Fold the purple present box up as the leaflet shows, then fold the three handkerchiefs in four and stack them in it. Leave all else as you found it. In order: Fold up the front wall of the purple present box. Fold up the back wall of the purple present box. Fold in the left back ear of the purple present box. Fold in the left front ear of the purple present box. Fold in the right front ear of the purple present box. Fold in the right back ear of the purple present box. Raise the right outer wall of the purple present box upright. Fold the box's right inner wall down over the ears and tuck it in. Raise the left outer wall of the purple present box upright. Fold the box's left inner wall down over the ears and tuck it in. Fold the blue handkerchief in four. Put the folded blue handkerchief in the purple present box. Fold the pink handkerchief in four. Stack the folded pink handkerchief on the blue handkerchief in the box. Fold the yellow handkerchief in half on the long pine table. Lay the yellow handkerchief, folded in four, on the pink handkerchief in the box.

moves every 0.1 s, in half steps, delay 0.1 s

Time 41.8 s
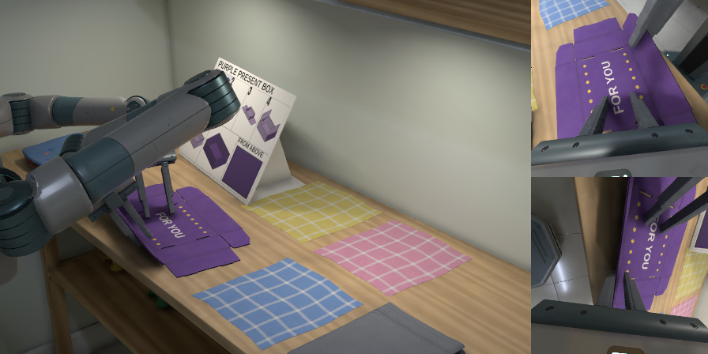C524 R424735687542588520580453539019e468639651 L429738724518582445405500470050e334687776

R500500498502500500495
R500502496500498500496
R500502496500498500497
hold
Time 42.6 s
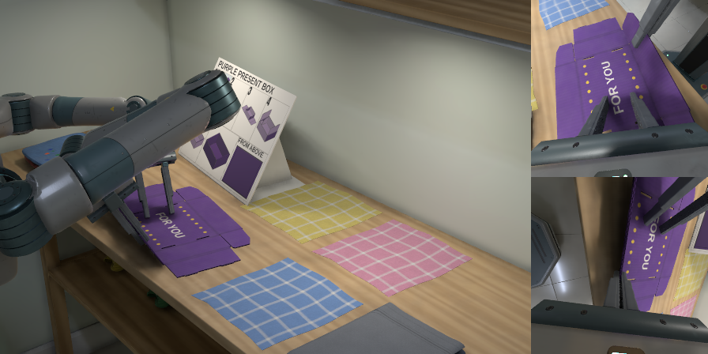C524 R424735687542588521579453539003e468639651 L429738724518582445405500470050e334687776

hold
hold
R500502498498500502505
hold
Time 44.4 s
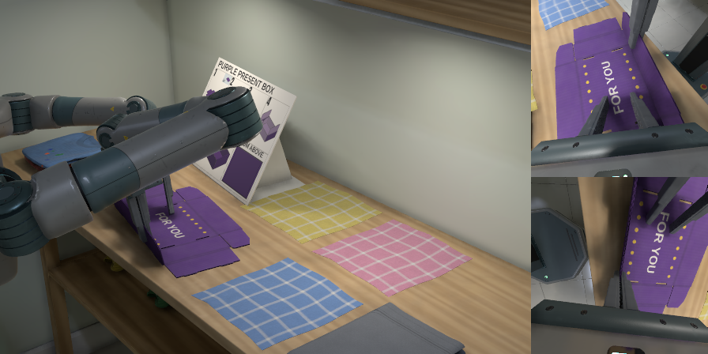C524 R425734688511599504589488544002e479642633 L429738723517582445405500470050e333687776

R508500501483500541500
R506502502483500541500
R506502502483500539500
R506502502484502537500
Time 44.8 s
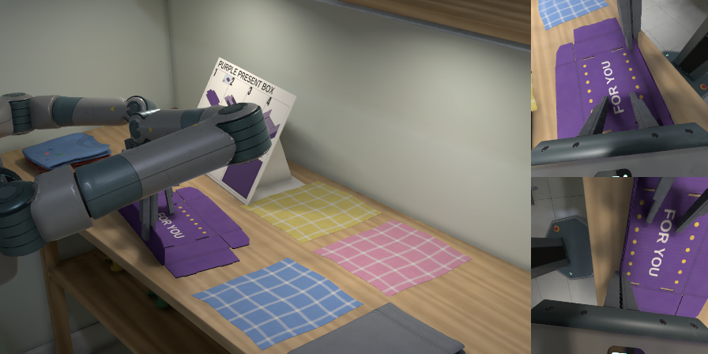C524 R427734688489599493589513544002e483648627 L429738723517582445404500470050e333687776

R506502502486502533500
R504502502486502531500
R504502500488500529500
R502502500490500525500
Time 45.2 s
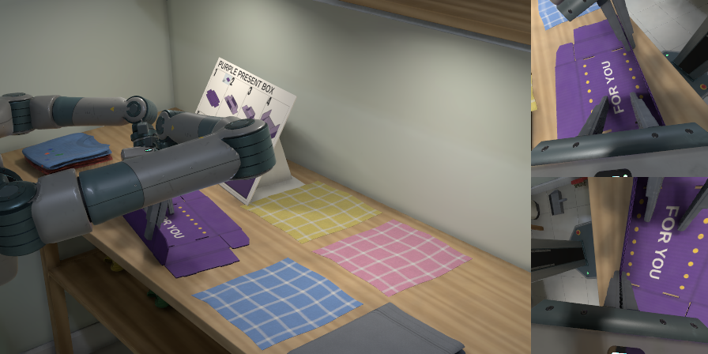C524 R428735688471595485585533542002e486655625 L429738723517582445404500470050e333687776

R502500500493500518500
hold
hold
hold
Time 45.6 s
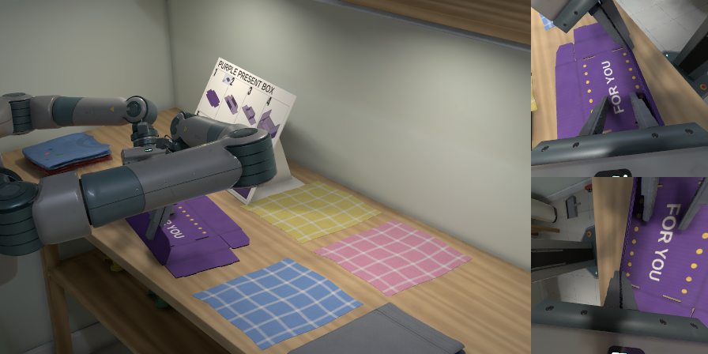C524 R428735689463591481581542541002e486659625 L429738723517582445404500470050e333687776

hold
R498500498502502500500 L506498502
R498500496502502498500 L516486505502500500504
R496500496504502496500 L529472510
R496500496504500494500 L539458511502500500503
R496500494505500492500 L547456513502500504500
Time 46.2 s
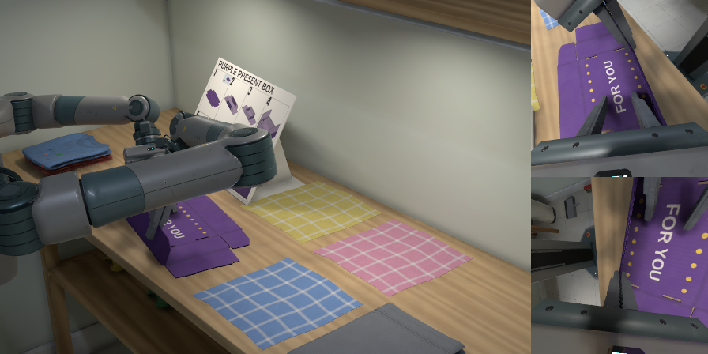C524 R428735689464591482582541540002e486659624 L431737724517582445404500470054e335686776

R496500494507500489500 L559462516507498510506
R494500494507500487500 L575470519513498519500
R494500494507500487500 L592478520520496527506
R494500494507500487500 L601482517524494532500
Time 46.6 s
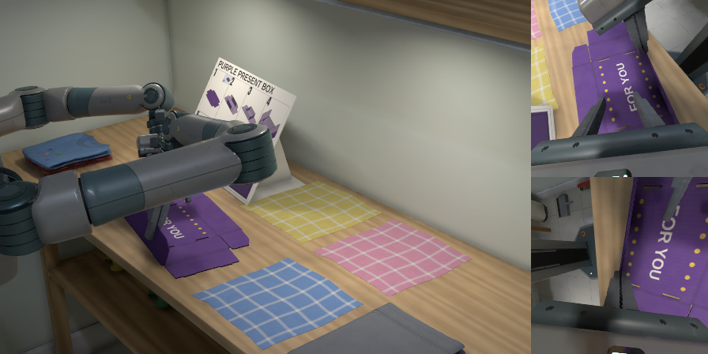C524 R428735688469594485584534542002e486657624 L439731727514584447405497470063e346681772

R496500496507500487500 L605486509527494536500
R496500496507500485500 L596490494528494536500
R496500496507500485500e494480506 L581496479530494536500
R496500496507500485500 L562506466532496536500
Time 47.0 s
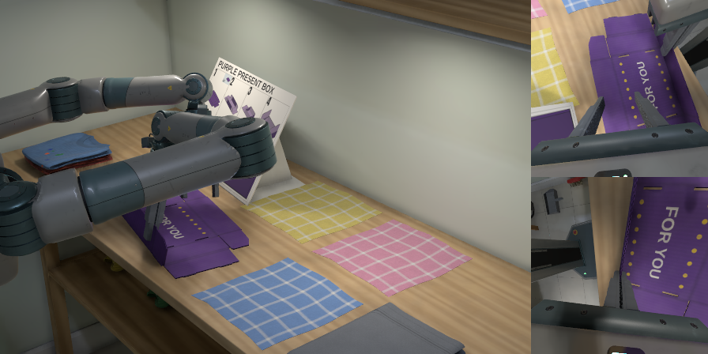C524 R427735688476596488586527543002e486653624 L454729729500590457407484467069e371671756

R496500496507500487500 L547514461532498532500
R496500498507500489500 L535520458528500528500
R496500498505500492500 L526520464524502522500
R496502498504500494500 L514514473517502515500
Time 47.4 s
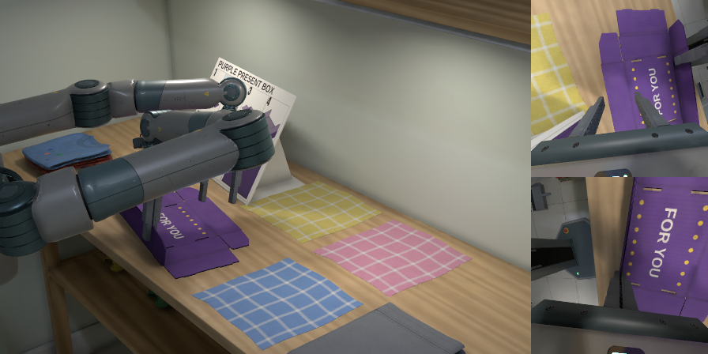C524 R427734687484598492588517544002e485650625 L465731724481594473412471461069e393667731

L503508484
L495502492
hold
hold
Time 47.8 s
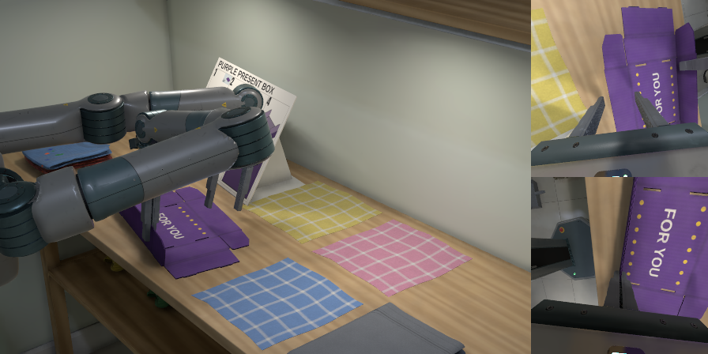C524 R427734687487599494589514544002e484649626 L468732720475595479414468460069e402669711

hold
hold
L492498499500500500503
R498502500502500500500 L492500499496498498500e493504520
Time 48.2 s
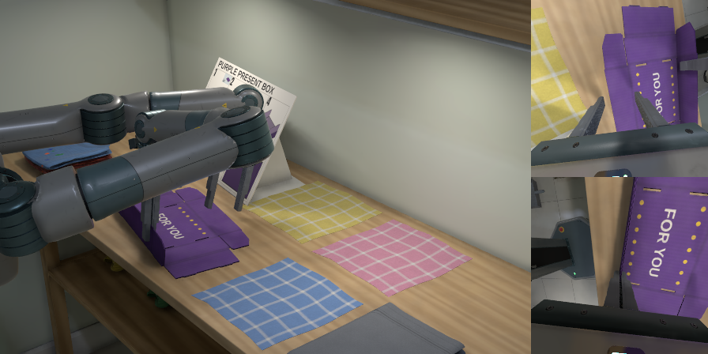C524 R427734687488599493589514544002e484649626 L468733720475595480414468460069e402669711

R496502500502500498500 L490500499492496497500
R496502498504500496500 L488502499486494495500
R496502498504500494500 L486500503482492493503
R496502498505500492500 L488502503477490490500
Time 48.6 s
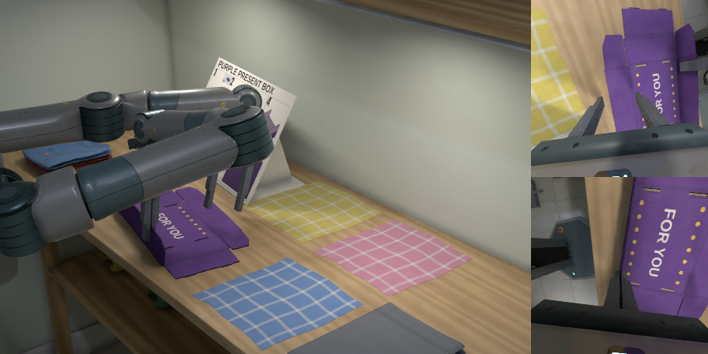C524 R426734687489599494589513544002e484648626 L467733720476594476414468460072e400669716

R496502496505500490500 L488500501473488488500
R496502496505500490500 L488502501471488488500
R496502496505500490500 L488500503471488488504
R496502494505500492500 L490500503473488490500
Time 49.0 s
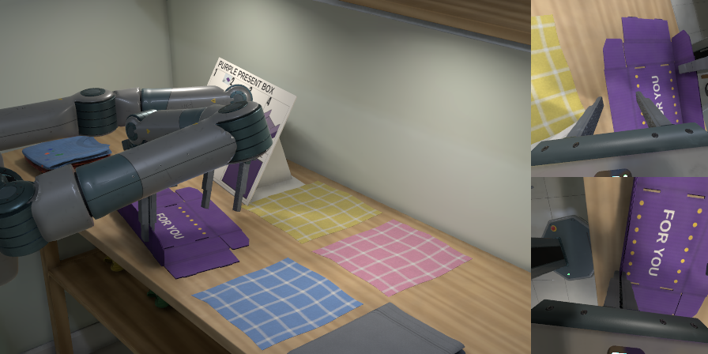C524 R426734687495600497589506544002e483646627 L466733721483591463415468459075e394671729

R496502494505502492500 L490500503475490490500
R496502494504500494500 L492500501479490491500
R496502496504502494500 L492500501483492493500
hold
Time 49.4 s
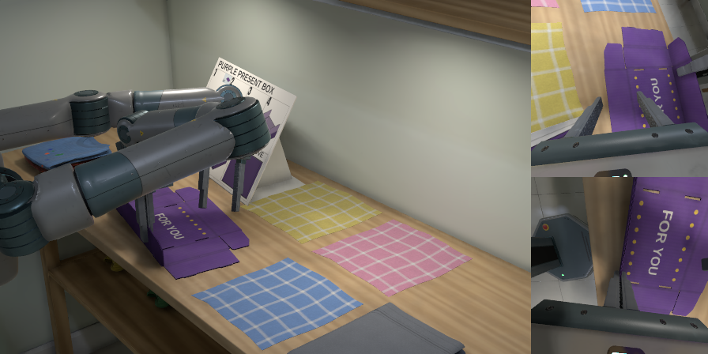C524 R426734686500600500590500544002e482645628 L465734721490586450415467459079e388675738

L494498500494498498500
L496498498
hold
hold
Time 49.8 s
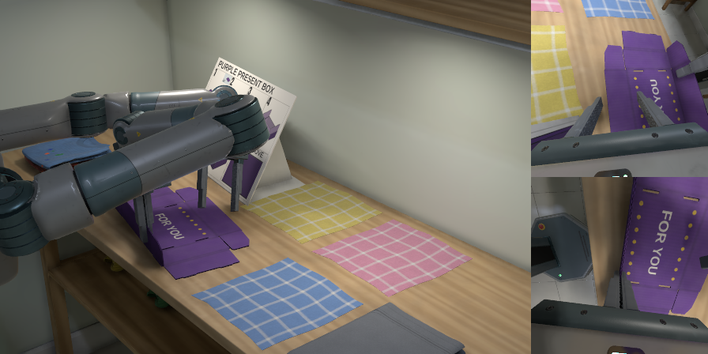C524 R426734686502600501590498544002e482644628 L465734722493584446416466458079e386676740

hold
hold
L496498498
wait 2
R496502498502500496500
R496502498505500492500
R494504496507500485500e487482519
